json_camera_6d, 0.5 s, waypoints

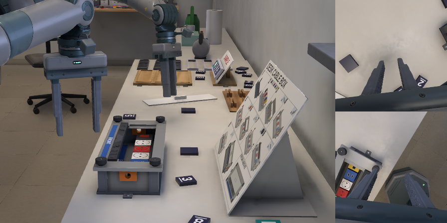R -199 36 1156, -1 96 28, -94 9 -33, 70. L 8 -63 1747, 7 99 13, -45 15 -88, 34. Base. Camera 533, 0 -96 -28
{"right": {"position": [-0.199, 0.036, 1.156], "rotation": [0.342, 0.265, -0.902, -0.940, 0.090, -0.330], "gripper": 0.070}, "left": {"position": [0.008, -0.063, 1.747], "rotation": [0.893, 0.001, -0.450, -0.446, 0.147, -0.883], "gripper": 0.034}, "base": [0.000, 0.000, 0.000]}

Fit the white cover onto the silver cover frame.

{"right": {"position": [-0.199, 0.036, 1.156], "rotation": [0.342, 0.264, -0.902, -0.940, 0.090, -0.330], "gripper": 0.071}, "left": {"position": [0.072, -0.099, 1.939], "rotation": [0.997, -0.052, 0.055, 0.065, 0.224, -0.973], "gripper": 0.034}, "base": [0.000, 0.000, 0.000]}
